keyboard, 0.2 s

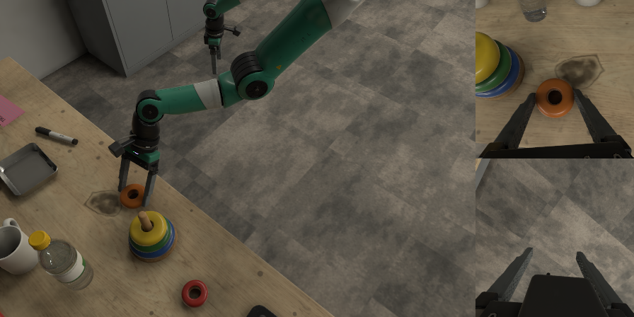R -83 950 1150, 0 100 0, 15 0 99, 80. L -264 800 465, -28 85 -44, -84 0 54, 69. Base. Camera 1719, 0 81 58, 100 0 0

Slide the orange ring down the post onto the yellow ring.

L> d1 r23 s1 x10
